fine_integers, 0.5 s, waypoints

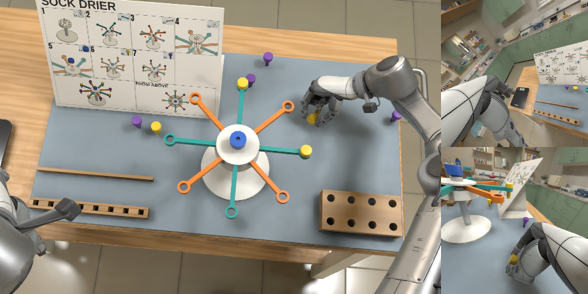R 487 -661 53, -10 42 -90, 97 24 0, 9, tips 15 31 134, 17 66 135, 7 48 73, -11 44 64. L 559 -50 483, 0 0 -100, -100 0 0, 104, tips 9 10 133, 25 -112 135, 6 -113 135, -11 -113 131. Base. Camera 258 -165 1165, 27 -23 -94, -64 -77 1
48725,-66052,5312,-17029,-21750,-3908,923,1546,3146,13365,1686,6624,13487,705,4753,7296,-1112,4440,6371,55851,-4968,48309,22213,-22211,-40,10370,877,991,13309,2492,-11246,13485,648,-11257,13531,-1139,-11321,13130,0,0,0

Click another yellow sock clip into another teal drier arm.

44101,-69418,3070,-17732,-21244,-4076,0,1649,4462,13060,1887,5320,13086,715,4859,6813,-1112,4540,6072,55865,-4965,48296,22219,-22211,-21,10370,877,992,13309,2492,-11245,13485,648,-11257,13531,-1139,-11321,13130,-3,-7,-2
